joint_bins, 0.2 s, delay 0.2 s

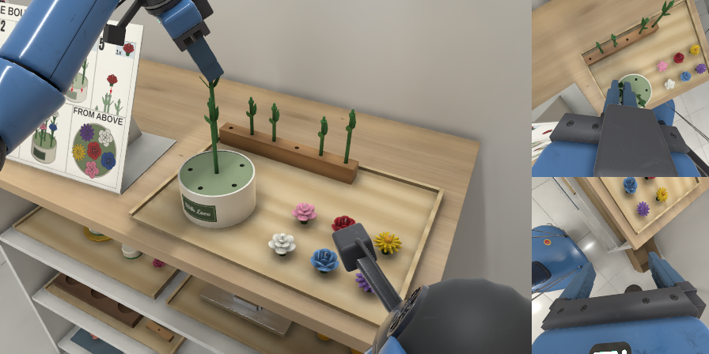R joints 8 -32 136 15 -79 104, 331 -196 985, 44 19 -88, 84 -42 34, 94. L joints 4 19 103 15 -101 -33, 602 195 1076, 37 -22 -90, -57 -82 -3, 9. Torso joints 804. Base. Camera 90 -211 1375, 67 40 -62, 51 -86 -1

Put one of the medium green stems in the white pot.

128 128 128 128 128 128 255 128 128 128 128 128 128 0 128 128 128 128
